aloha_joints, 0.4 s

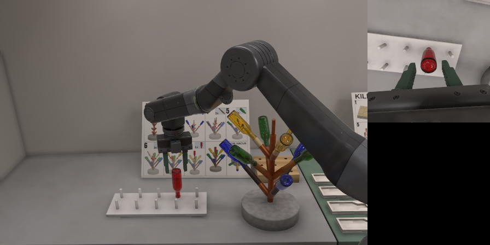R joints -1 64 47 0 69 40, 746 -51 126, 0 0 -100, -62 -78 0, 50. Torso joints 491. Base. Camera -10 685 712, 64 -67 -37, -73 -68 -5
[-0.019, 1.116, 0.817, 0.004, 1.209, 0.691, 0.45, 0.491, 0.000, 0.000, 0.000]

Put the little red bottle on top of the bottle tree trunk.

[-0.018, 1.160, 0.833, 0.004, 1.145, 0.687, 0.45, 0.491, 0.000, 0.000, 0.000]
